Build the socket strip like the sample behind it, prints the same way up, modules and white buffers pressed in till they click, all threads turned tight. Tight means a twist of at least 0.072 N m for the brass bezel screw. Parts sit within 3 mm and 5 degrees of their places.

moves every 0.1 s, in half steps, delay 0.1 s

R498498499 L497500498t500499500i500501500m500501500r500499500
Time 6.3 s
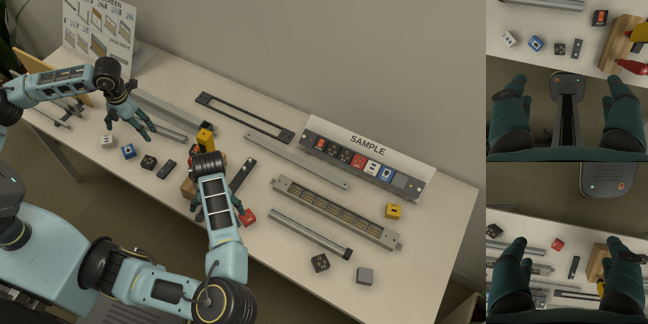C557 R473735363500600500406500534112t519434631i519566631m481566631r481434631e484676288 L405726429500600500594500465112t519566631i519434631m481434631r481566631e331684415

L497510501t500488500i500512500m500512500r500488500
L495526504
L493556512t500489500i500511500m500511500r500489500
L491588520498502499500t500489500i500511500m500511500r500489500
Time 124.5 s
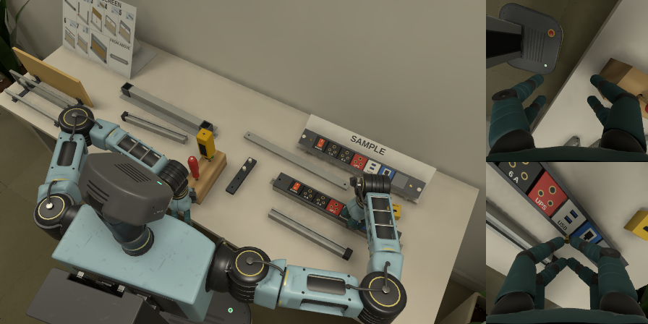C557 R580775372499600501596500527006t519489630i519512630m481507630r481493630e562708298 L444774381500600500503500600066t519541631i519459631m481459631r481541631e376707415

R627498452499468497500
R606498461499474497500
R577500472499482497500
R550502480499488497500
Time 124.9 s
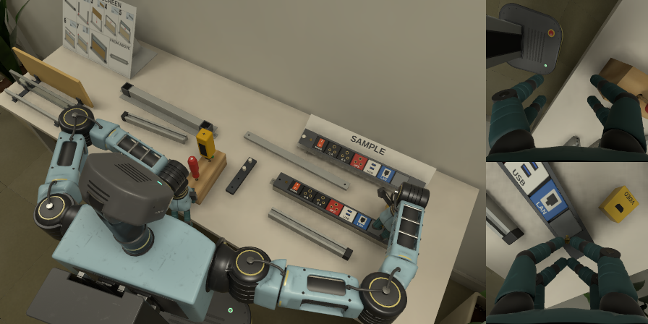C557 R598775364499600501591500542006t519489630i519512630m481507630r481493630e562708298 L444774382500600500503500600066t519541631i519459631m481459631r481541631e376707415

R526502489
hold
hold
hold
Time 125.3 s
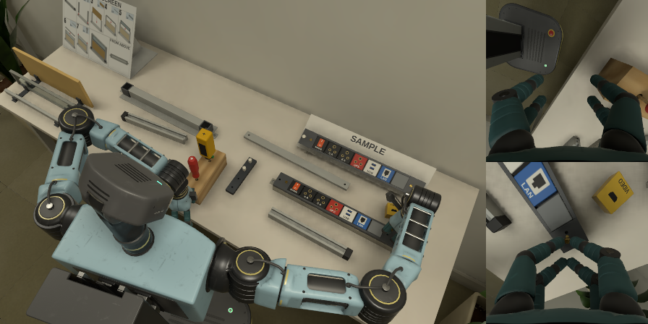C557 R605776362500600500588500547006t519489630i519512630m481507630r481493630e562708299 L444774382500600500503500600066t519541631i519459631m481459631r481541631e376707415

hold
hold
hold
R496498500
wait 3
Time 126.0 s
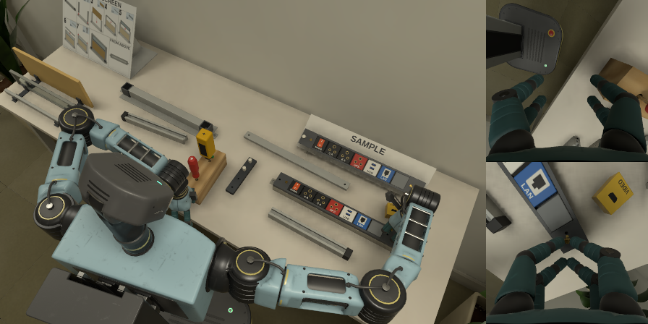C557 R605776362501600500588499547006t519489630i519512630m481507630r481493630e562708299 L444774382500600500503500600066t519541631i519459631m481459631r481541631e376707415

R497504498
R496512500
R496518500
R497520498
R497516496
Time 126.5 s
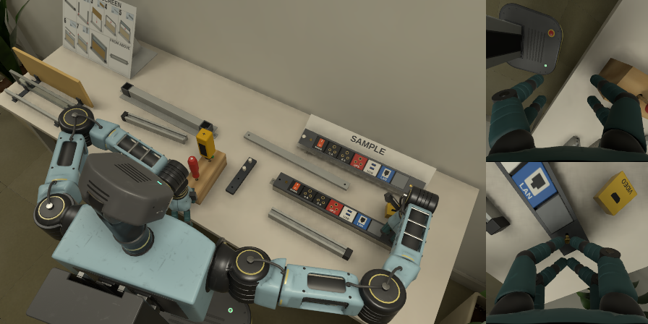C557 R605778362501600500588499547006t519489630i519512630m481507630r481493630e562709299 L444774382500600500503500600066t519541631i519459631m481459631r481541631e376707415

R498512495
R499508497
R499506497
hold
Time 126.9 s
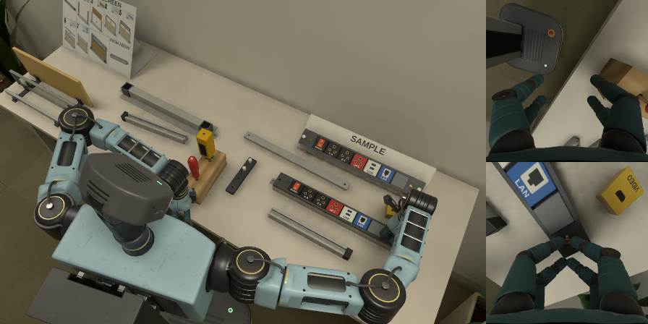C557 R605780362500600500588500547006t519489630i519512630m481507630r481493630e562709300 L444774381500600500503500600066t519541631i519459631m481459631r481541631e376707415

hold
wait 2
R498502499
R498508499t500501500i500499500
R498508499m500499500r500501500
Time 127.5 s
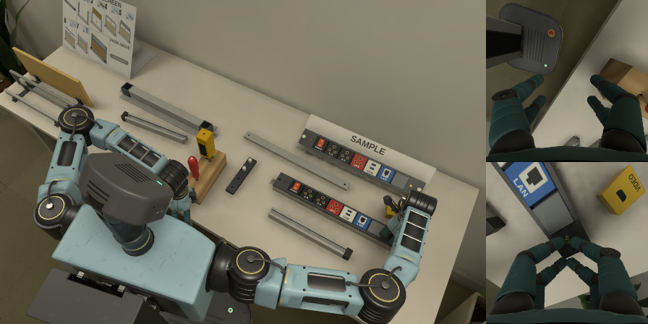C557 R605781362501600500588499547006t519489630i519512630m481507630r481493630e562709300 L444774382500600500503500600066t519541631i519459631m481459631r481541631e376707415

Rt500499500i500501500m500501500r500499500
Rt500496500i500503500m500503500r500497500
Rt500495500i500504500m500504500r500496500
Rt500497500m500506500r500494500
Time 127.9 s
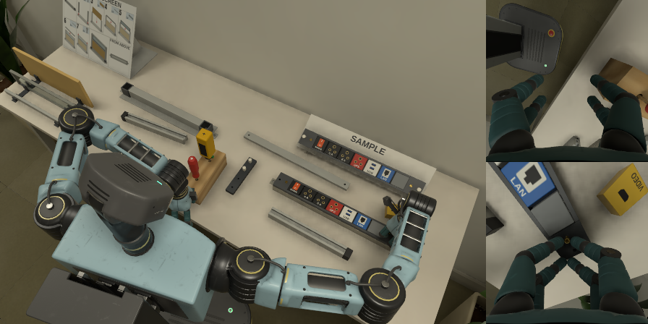C557 R605782362500600500588500547010t519487630i519513631m481508630r481492631e562709300 L444774382500600500503500600066t519541631i519459631m481459631r481541631e376707415

Ri500501500m500506500r500494500
Rt500499500i500501500m500505500r500495500
hold
R498490499t500499501m500502501
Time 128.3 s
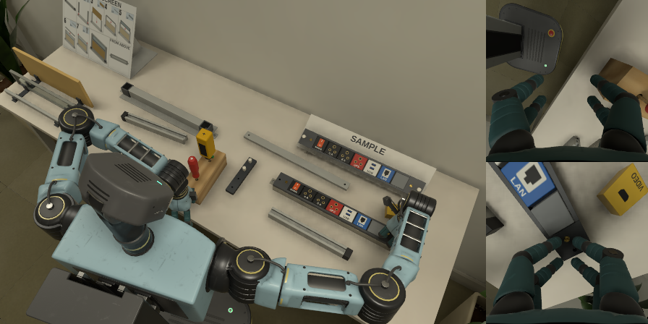C557 R605782362500600500588500547015t519485630i519516631m481514630r481486631e562709300 L444774382500600500503500600066t519541631i519459631m481459631r481541631e376707415

R498482499r500499501
R498468499
R497462498r500499500
R497468498
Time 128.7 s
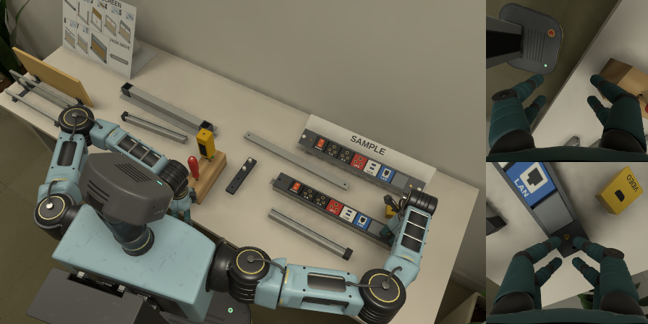C557 R605779362501600500588499547016t519484631i519516631m481516631r481484631e562709300 L444774382500600500503500600066t519541631i519459631m481459631r481541631e376707415

hold
hold
R498496499
hold
hold
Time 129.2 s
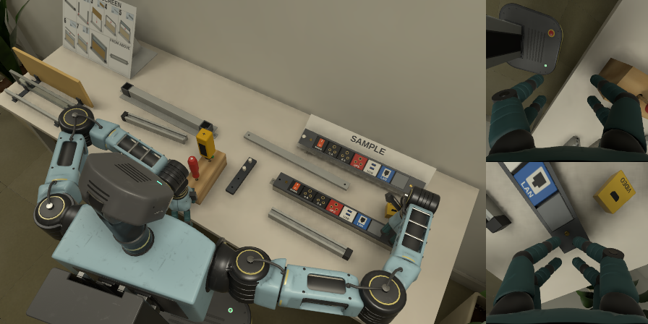C557 R605776361501600500588499547016t519484631i519516631m481516631r481484631e562708299 L444774382500600500503500600066t519541631i519459631m481459631r481541631e376707415

R496490500t500496500i500504501m500504500r500496501
R492484502499504502500
R474484513499514502500r500497500
R453490527499530502500i500502500
R419494547500554500500
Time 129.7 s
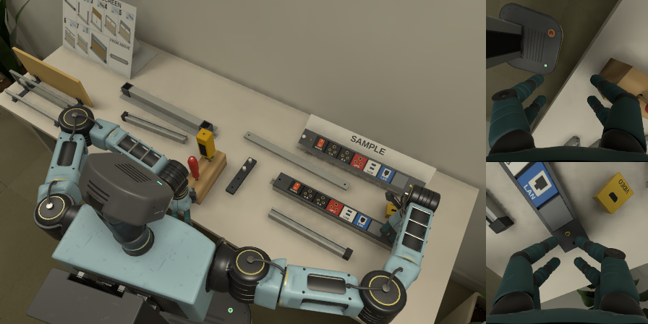C557 R604775362500600500589500545023t519480631i519519631m481519631r481481631e562708299 L444774381500600500503500600066t519541631i519459631m481459631r481541631e376707415

R391496565500576500500
R363498582500598500500
R347498591502614501500
R337498595502624501500
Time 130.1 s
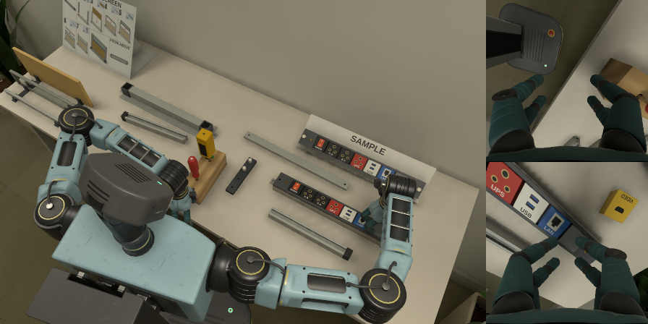C557 R589774372500600500600500510024t519480631i519520631m481520631r481480631e562709301 L444774381500600500503500600066t519541631i519459631m481459631r481541631e376707415

R332498597502630501500
R331498598502630501500e500514591
R332498597499632502500
R334496598500632500500
